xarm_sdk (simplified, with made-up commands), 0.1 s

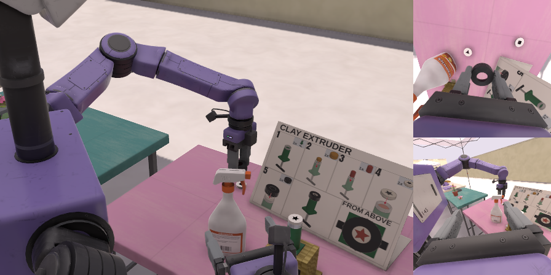R 335 -192 366, 14 99 -7, 99 -13 8, 94. L 574 282 181, -1 0 -100, 88 48 0, 46. Base. Camera 44 -737 875, 34 81 -47, 92 -39 0
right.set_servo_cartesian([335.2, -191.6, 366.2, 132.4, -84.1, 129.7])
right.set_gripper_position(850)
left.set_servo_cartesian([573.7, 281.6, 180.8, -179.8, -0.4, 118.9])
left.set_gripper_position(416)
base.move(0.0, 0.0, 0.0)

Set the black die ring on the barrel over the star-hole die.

right.set_servo_cartesian([334.8, -191.8, 366.1, 132.3, -84.1, 129.9])
left.set_servo_cartesian([591.3, 219.3, 207.4, -179.8, 0.2, 123.4])
left.set_gripper_position(327)
base.move(-0.1, 0.0, 0.0)
